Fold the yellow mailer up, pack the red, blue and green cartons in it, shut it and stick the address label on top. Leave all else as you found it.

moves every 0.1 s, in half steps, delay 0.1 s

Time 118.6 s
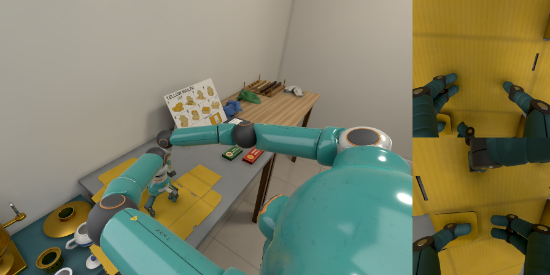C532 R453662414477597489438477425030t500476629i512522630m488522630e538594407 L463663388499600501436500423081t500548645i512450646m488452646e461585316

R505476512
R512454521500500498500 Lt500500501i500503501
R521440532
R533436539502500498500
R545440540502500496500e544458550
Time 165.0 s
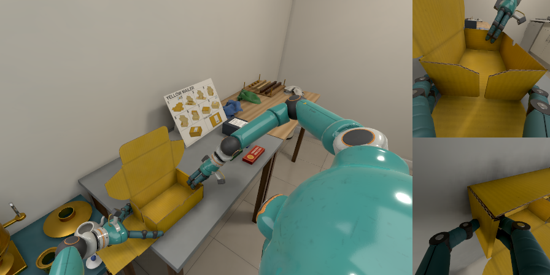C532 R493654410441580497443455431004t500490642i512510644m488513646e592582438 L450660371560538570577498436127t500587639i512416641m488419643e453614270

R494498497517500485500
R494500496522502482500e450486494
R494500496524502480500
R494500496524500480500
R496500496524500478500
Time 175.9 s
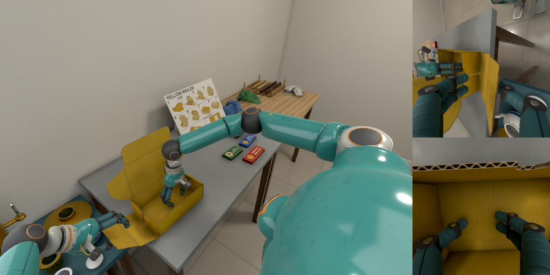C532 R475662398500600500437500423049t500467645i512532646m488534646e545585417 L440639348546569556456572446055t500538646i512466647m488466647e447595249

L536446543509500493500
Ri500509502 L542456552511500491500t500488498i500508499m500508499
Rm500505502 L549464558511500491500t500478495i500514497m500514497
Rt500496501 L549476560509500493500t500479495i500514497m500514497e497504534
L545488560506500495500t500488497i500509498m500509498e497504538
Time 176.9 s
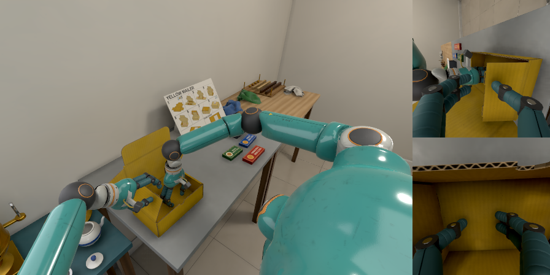C532 R475662398499600500437499423049t500466645i512532646m488533646e545585417 L462627373551559563462581455038t500528646i512473646m488474646e447598264

Rt500496501 L469506467504500496500t500499500i500501500
L449502443506500495500t500494498i500504499m500504499
L441504435509500493500t500489497i500506498m500506498e507504444
L440512433509500491500t500488497i500508498m500508498e511506447
L442520433509500493500t500494498i500504499m500504499e512510457
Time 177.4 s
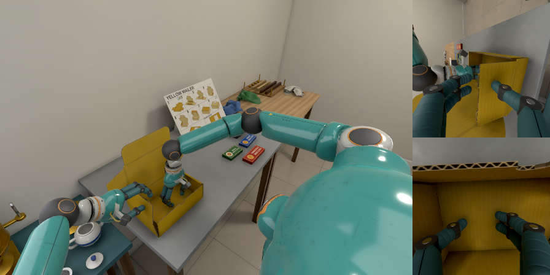C532 R475662398499600500437499423050t500466645i512532646m488533646e545585417 L452628361553553566466585459028t500523644i512478645m488478645e448600252

Ri500511502m500504502 L440526433506500495500t500504502i500497502m500497502e511512463
L439526435504500494500t500506502i500496502m500496502e509510471
Rm500503502 L440520433e506502476
L443512437502500498500e504496480
L452508448
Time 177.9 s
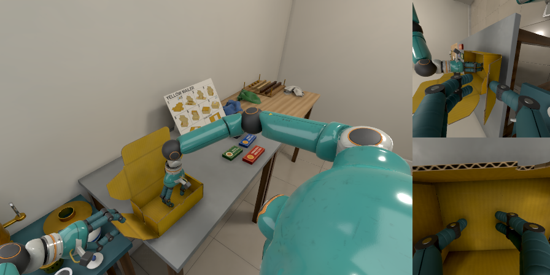C532 R475661398499600500437499423050t500466645i512533647m488533647e545585417 L437633342556547568470588464030t500524645i512477647m488477647e451601243

Rt500497501 L467510465
L481504484
L492504497
Rm500503501
Rt500497501
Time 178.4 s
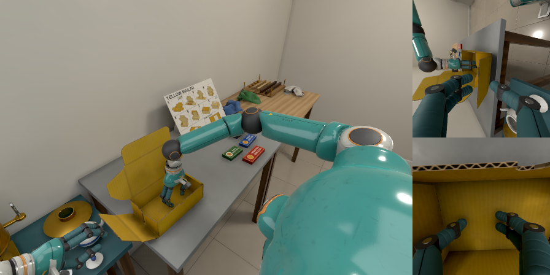C532 R475661398499600500437499423050t500466646i512533647m488533647e545585417 L431634335556547569470588464030t500524645i512477647m488477647e451601243

hold
hold
hold
Rt500498501 L496504504
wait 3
Rm500502501 L498526504500502498500
L497554506502502496500
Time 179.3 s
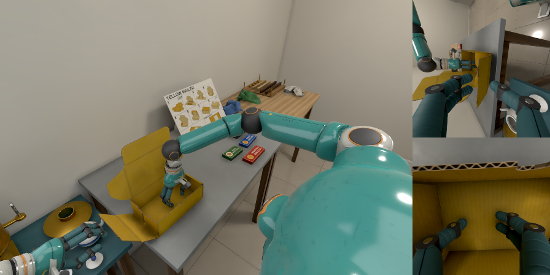C532 R475661398499600500437500423050t500466646i512533647m488533647e545585417 L431635335556547569470588464030t500524645i512477647m488477647e451601243

L503576512504500496500
L510582521506500497500
L527562540e510534527
Rm500501500 L541532556e504518518
L547498560e501506510
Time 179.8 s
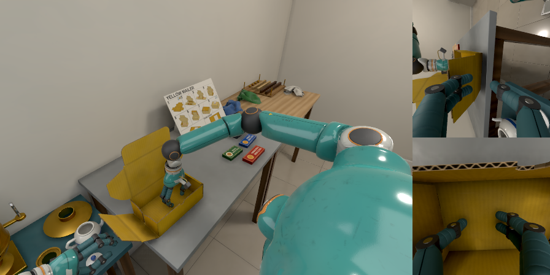C532 R475661398500600500437500423050t500466646i512533647m488533647e545585417 L434651340558542570472591468030t500524645i512477647m488477647e453612250

Rt500498500 L547482556e497500508
L543472556498500502500
L543472556494500503500
L544478554492500505500
Rm500501501 L542488552491500507500t500502500i500498500m500498500
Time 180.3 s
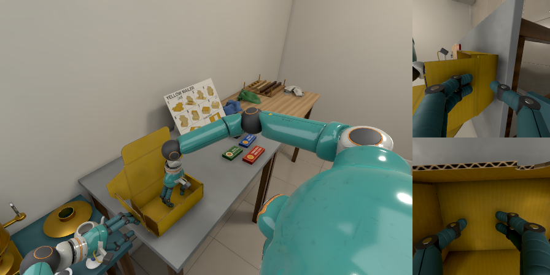C532 R475662398500600500437500423050t500466645i512533646m488533646e545585417 L448646357557546568470589465030t500524645i512477647m488477647e452610254

L533502541491500507500m500497500
L522512530489500509500
L514514521483500515500i500497500m500496500
Ri500510502m500500501 L511512515476498522500i500496501m500496501e480458518
L507512511474496526500i500496501m500499500
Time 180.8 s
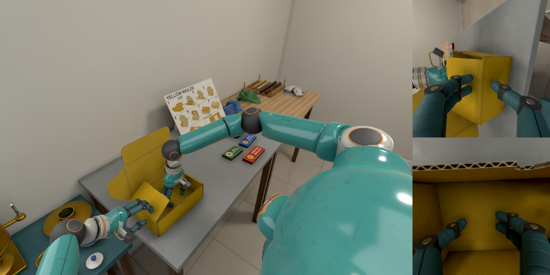C532 R475662398499600500437500423050t500466645i512533646m488533646e545585417 L455647365551559562461580455034t500526645i512476646m488475646e449605259

Rt500499501 L505512508474494528500
L505512508475494530500i500499501m500501500
L505510508475494530500
L505510506477494530500
L505512506477494530500i500501500
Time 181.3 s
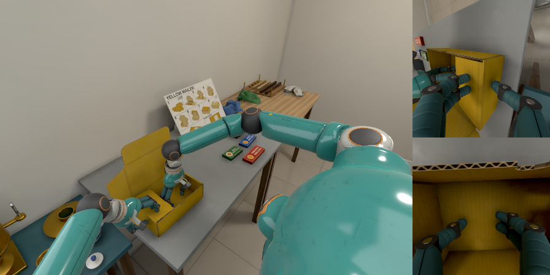C532 R475661398499600500437500423050t500466646i512533646m488533647e545585417 L457649367529583548446555436036t500526645i512473647m488475646e446594266

L503512506477496530500
L505512508479496532500i500502500
L503514506481496535500
L504516504481496533500
L502516504481496535500t500496499i500504499m500503499
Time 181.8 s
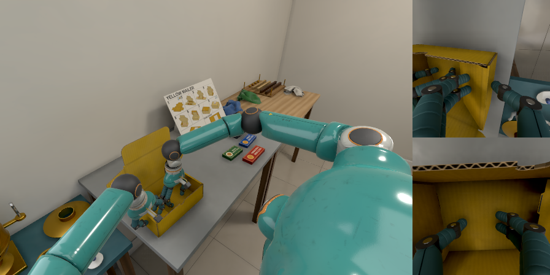C532 R475661398499600500437500423050t500466646i512533647m488533647e545585417 L458652368500595532437525426036t500526645i512472647m488475646e445589277

Rm500499501 L502516504483498535500t500499500i500501500m500501500
Rt500499500 L502516502485498535500t500497499i500504499m500503499
L500518500487498535500t500496499i500504499
L500518498487500535500i500505499m500503499e514496549
L498518498489502533500m500502500
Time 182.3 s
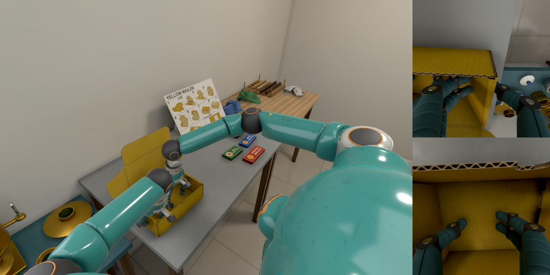C532 R475661398499600500437499423050t500466645i512533647m488533647e545585417 L458655368469593519436494423030t500523644i512475646m488478646e448588290

L498512498496502520500t500497500i500504500m500502500
Ri500509502 L496506496502500504500t500496499i500504500m500503500
Rt500500501 L494504496504500496500t500495499i500504500m500504500
L496502498506500495500t500494498i500506499m500504499
L496502498506500497500t500494499i500508499m500504499
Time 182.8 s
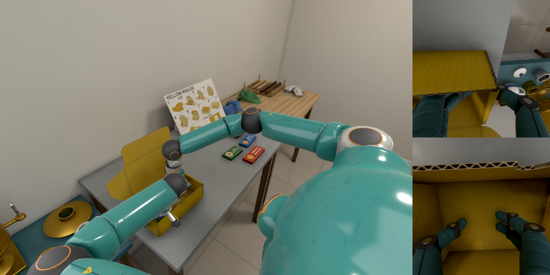C532 R475661398499600500437499423050t500466645i512533647m488533647e545585417 L457656367459589519436487424023t500519644i512477646m488481646e448588290

Rm500498500 L496502500504500496500t500494499i500509498m500506499
L496500500t500494498i500510497m500507498
Lt500492498i500511497m500508498
Lt500491497i500512496
Li500512497m500509498
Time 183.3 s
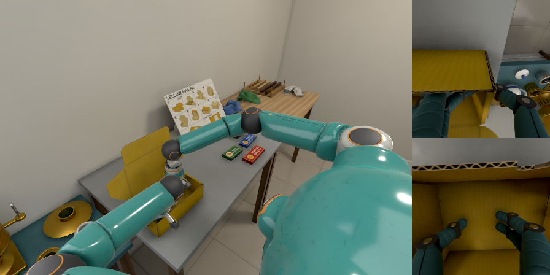C532 R475661398500600500437500423050t500466646i512533647m488533647e545585417 L457656367461589522436491424019t500517644i512479646m488483645e448589289

Lt500489496i500513496m500509497
Lm500510497
Lt500487495i500514495m500511496
hold
Lt500486494i500515495m500512495
Rm500497500
Rt500500499 Lt500484493i500517494m500513495
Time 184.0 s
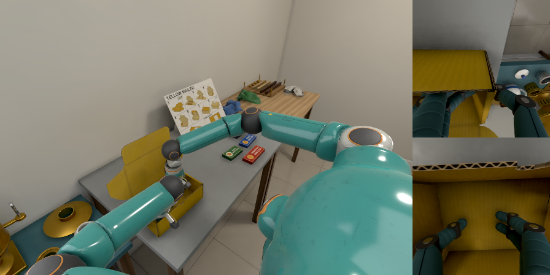C532 R475661398500600500437500423050t500466646i512533647m488533647e545585417 L457656367461589522436491423018t500516644i512480646m488484645e448589288

hold
Lt500483493i500517494m500514495
Rt500501500 Lt500482492i500518493m500515494
hold
Rt500501501 Lt500480491i500519493m500516494
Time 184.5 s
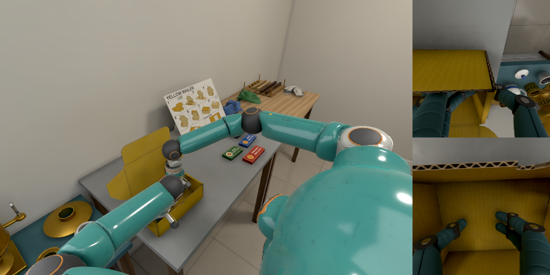C532 R475662398499600499437499423050t500465645i512533646m488533646e545585417 L457656367461589522436491423016t500516644i512481646m488485645e447588288

hold
Lt500479490i500519493m500517493
Rt500501501 Lt500479490i500518493m500517493
Lt500478489m500516493
L504500504502502498500t500478489i500512495m500515493
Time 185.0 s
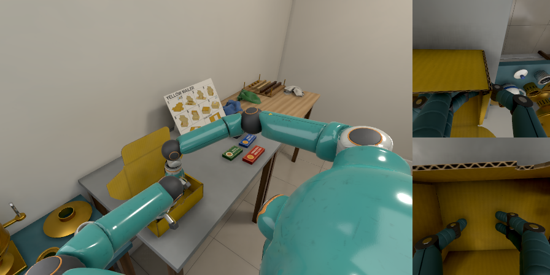C532 R475661398500600500437500423050t500466646i512533646m488533647e545585417 L456656366461589521437490423004t500512643i512490644m488491644e447588288

Rt500502500 L502500504509502493500t500478488i500513495
L502498502517500485500t500477488m500516493
L500500502524500480500t500477487i500514494m500517492
L500500502526500478500t500476486i500515493m500519490
L500498500526500478500t500475486i500516493m500521490
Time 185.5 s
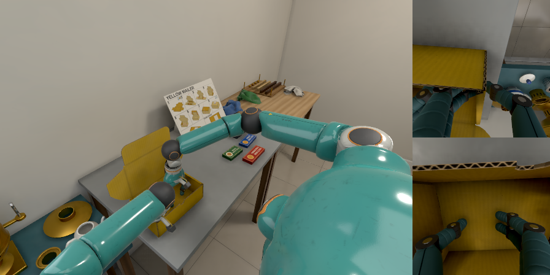C532 R475661398500600500437500423050t500466646i512533646m488533647e545585417 L456656366472589535437510423004t500511643i512491644m488490645e445590277

L500498500526500478500m500522489
L500500500526500476500
L500500500526502476500i500516492m500524487
L498500500526500478500
L498500500526500480500t500477487m500526485
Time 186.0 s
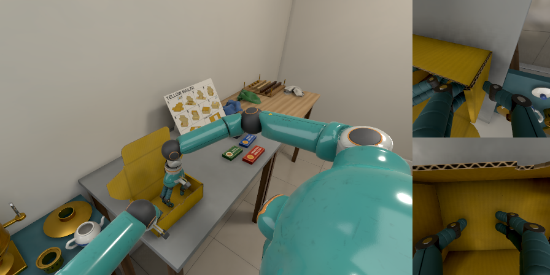C532 R475661398500600500437500423050t500466646i512533646m488533647e545585417 L456656365488583555441539429004t500509642i512490645m488487647e445593262

L500498500511500491500
L502498504492500505500
Rm500497500 L503496506481500514500t500479488m500529483
L503496506478498518500
Rt500503500 L503498506476498520500
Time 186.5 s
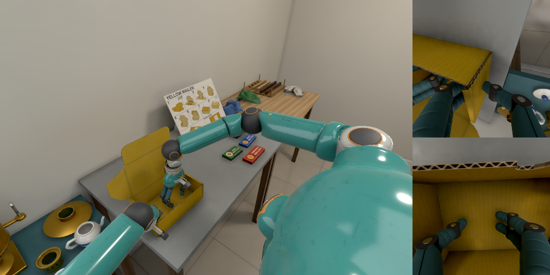C532 R475661398500600500437500422050t500466646i512533646m488533647e545585417 L456656365484585549439531427003t500509642i512490645m488488646e445592266

L504498504476500520500e499484558
L504500504476500520500t500478488i500517491m500526485
L504500504474498520500
Rm500496501 L502500504474498520500
L502500504476500520500
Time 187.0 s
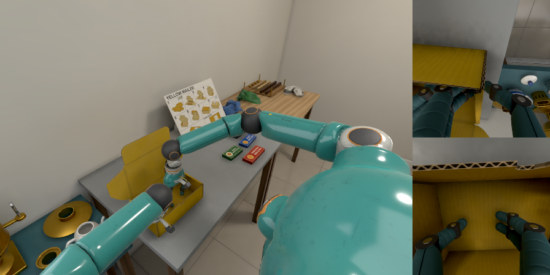C532 R475661398500600500437500422050t500466646i512533647m488533647e545585417 L456656366467590529436502423003t500511644i512491645m488490645e446589282

L502500502485500515500t500476486i500516492m500523487
hold
Rm500496500
L498500500
Lt500476487i500515493m500521489
Lt500482490i500511495m500516491
Lt500486494i500507497m500513494
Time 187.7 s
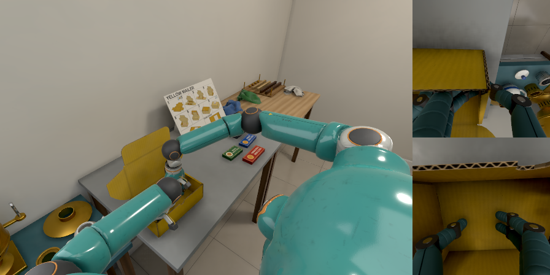C532 R475661398499600500437499422050t500466646i512533647m488533647e545585417 L456656366462589524436493423004t500511644i512490645m488491644e447589286

Ri500509501 Lt500492497i500502499m500508496
Lt500496499i500499500m500506497
Rm500495500 L500502502494500505500t500497498m500506497
L502502502485500513500t500497499m500505498
L502504504481500516500t500496499i500501500m500506498
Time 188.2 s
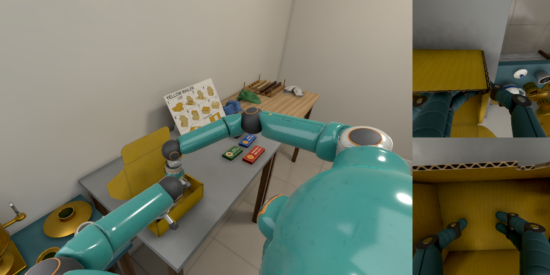C532 R475661398499600500437500423050t500466646i512533646m488533647e545585417 L457656366458589519437486424007t500513645i512488645m488490645e448588290

L502504504481500514500t500495498i500502500
Lt500495498i500501500m500504498
Lt500495498m500503499
L498504500502500496500t500498500m500501500
L498502500506500495500t500501500i500499500m500499500
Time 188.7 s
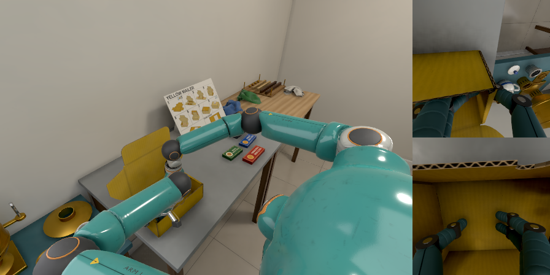C532 R475661398499600500437500423050t500466646i512533646m488533647e545585417 L457656366453587512438477425007t500513645i512488646m488491645e449588295

Ri500508502 L498502500506500495500t500502500i500498500m500498500
L498502500506500497500t500499500i500500499m500501500
L496502500506500497500t500500499i500499500m500499500
L496502502504500494500t500502500i500498500m500498500
L496502500504500494500t500508500i500492501m500492501
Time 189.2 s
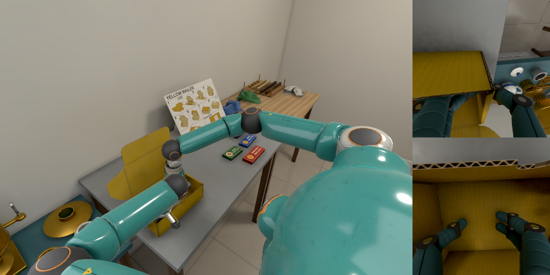C532 R475661398499600500437500423050t500466646i512533646m488533647e545585417 L457656366457589517437484424011t500515645i512486645m488488645e448589291

L496502500506500495500t500504500i500495501m500494501
Rm500494500 L498502502506500495500t500507500i500493501m500491501
L496500502506500495500
hold
L498502502
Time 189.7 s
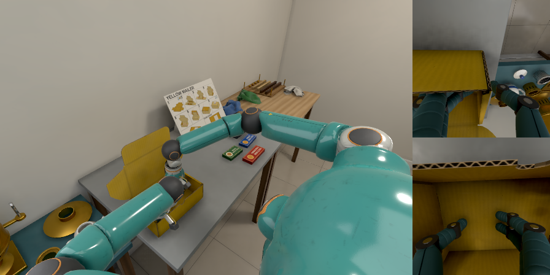C532 R475661398499600500437500423050t500466646i512533646m488533647e545585417 L457656366461589522437491423029t500523645i512478647m488478646e447589287

Lm500499500
hold
Ri500509502m500495500 Lt500501500i500499500m500498500
R504508500t500502500 L498490502502500498500
R504482498t500501500i500510502m500497500 L498474502502500496500t500502500i500497500m500497500
R504444494t500498500m500499500 L498450500504500494500t500502500i500498500m500498500
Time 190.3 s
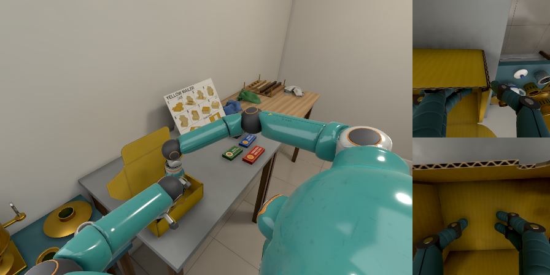C532 R475660398501600500437500423050t500468646i512539648m488530647e545584417 L457653366462590523436493423032t500525645i512476647m488476646e447588286

R504408494t500497500i500500499m500504500 L500434500508500495500t500502500i500498500m500498500e492458481
R512402499500504500500t500496500i500496498m500506500 L502442498506500495500
R522410506500508498500t500496500m500507500e521444518 L500458500504502494500t500501500i500499500
R540440527500518498500e540456529 L495470494502512496500
R562470549500530500500t500497500e563474543 L489472487500524498500t500499500m500501500
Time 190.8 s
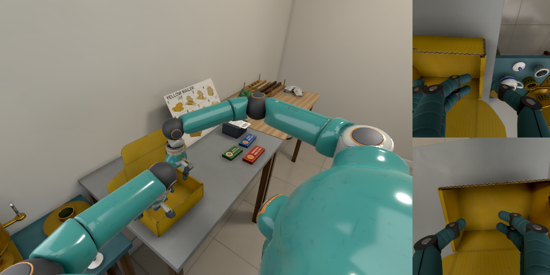C532 R480637400500600501431501427057t500463646i512538647m488536647e551570423 L456639365467590529433500425036t500527645i512474647m488474646e445579281

R575492561498536500500i500501500m500502500e578488547 L485474483498532500500t500499500
R579502563498538498500t500497500i500502500m500502500e581492543 L485478483496534500500i500501500
R579504563500538498500m500502500 L483476483496536500500
R579508563500538498500t500498500i500502500m500503500 L484476481496536500500
R577502565500538500500t500498500i500502500 L481472482498536500500
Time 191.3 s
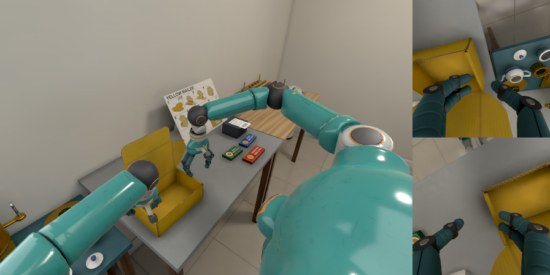C532 R501636417500600501410501456062t500460646i512539647m488539647e573568434 L452631361477591536413498450034t500526645i512475647m488475646e443573269

R579504565498538500500t500498500i500502500m500503500 L483476483498536498500
R579506563498538500500t500498500i500502500e581488515 L483476483496534498500
R579504563500538498500t500498500i500503500m500502500 L481474482496534500500t500499500i500501500m500501500
R577504565500536498500t500498500m500502500 L481474484498536500500t500497499i500503499m500502499
R579506565500536500500t500498500i500502500m500502500 L481478486498536500500t500499500i500501500m500501500
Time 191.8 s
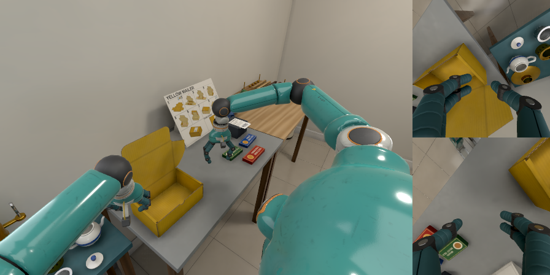C532 R522637435500600500401500490068t500457646i512542647m488542647e595565438 L448624356490592539402498481033t500525645i512476647m488476646e444568259

R577504563500538500500t500498500i500502500m500502500 L481476490496536500500
R579504563500538500500t500497500i500502500m500502500 L478476494496536500500t500500501i500500501m500501501
R577504565500538500500i500502500m500502500 L476476502498536500500t500498500i500502500m500501500
R579504565500538498500t500498500i500502500m500503500 L475478506498536500500t500499500i500501500m500501500
R577502565500538498500t500498500i500502500e549484488 L473480512496534500500m500501500
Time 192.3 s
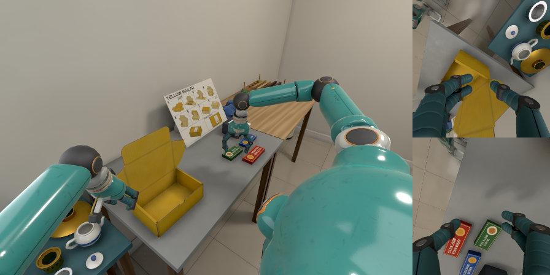C532 R543638452500600500403500526074t500454646i512545647m488545647e614563437 L442617355504592538401498515030t500524645i512477647m488477646e444567258

R579504565500538500500t500498500i500503500m500503500 L468480519496534502500t500499500i500501500m500501500
R579502565502536500500t500498500 L467480529496536502500
R577502563500536500500t500498500i500502500m500502500 L465480537498536500500m500501500e501498562
R566504554500532500500 L462484543498536500500m500501500e504496573
R551504540500524500500i500501500 L460484545498534500500
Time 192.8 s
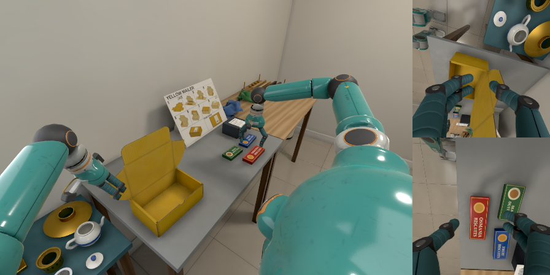C532 R563638469499600500417500556079t500451646i512547647m488548647e626560433 L433611363516593532411499547028t500523645i512478647m488478646e444567273

R530504523500514498500 L462488543496532500500
R511500509 L467486537498528502500
L478492524500518502500
hold
R498500498 L498500500
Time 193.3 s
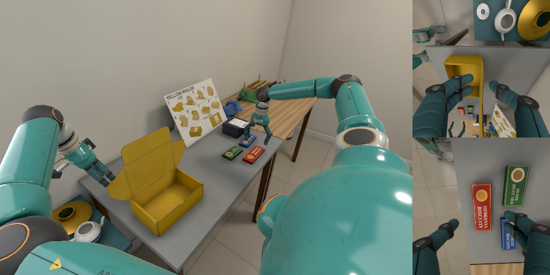C532 R567639472500600500421500561080t500451646i512548647m488548647e627560433 L427609371522594527423500564028t500523645i512478647m488478646e447566289

L500500498500500502500
hold
R502514504t500501500i500499500m500499500
R503530508t500502500i500498500m500498500
R505552510t500504500i500497500
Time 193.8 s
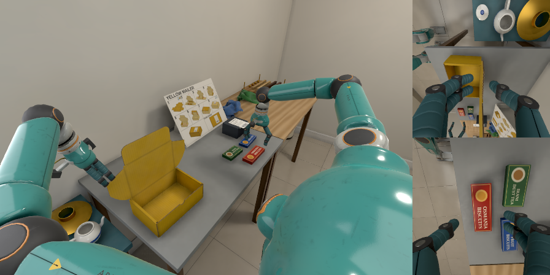C532 R567642473500600500421500561078t500452646i512547647m488547647e626561433 L427609371521594526423499564028t500523645i512478647m488478646e447566289

R507568511t500501500i500498500
R505572508t500503500i500497500m500497500
R502566502502498500500t500499500i500499500m500499500
R500552500t500503500i500496500m500496500
R502538500t500500499i500501500m500499500
